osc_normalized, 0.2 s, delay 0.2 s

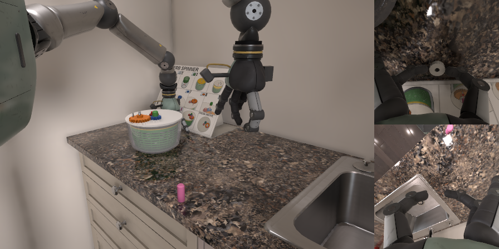R 564 41 200, -2 1 -100, -4 100 1, 30, tips 0 -25 129, 23 103 129, 0 22 131, -23 102 130. L 468 639 6, 0 1 -100, -43 90 1, 32, tips 0 25 129, 23 -103 129, 0 -24 131, -23 -103 129. Base. Camera 350 -475 386, 16 94 -31, 98 -18 -2

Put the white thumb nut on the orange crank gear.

[0.000, 0.000, 0.000, 0.000, 0.000, 0.000, 0.52, 0.000, 0.000, 0.000, 0.000, 0.000, 0.000, 0.000, 0.000, 0.000, 0.000, 0.000, 0.000, 0.000, 0.000, 0.000, 0.000, 0.000, 0.000, 0.60, 0.000, -0.009, 0.001, 0.000, 0.000, 0.000, 0.000, 0.000, 0.000, 0.000, 0.000, 0.000, 0.000, 0.000, 0.000]
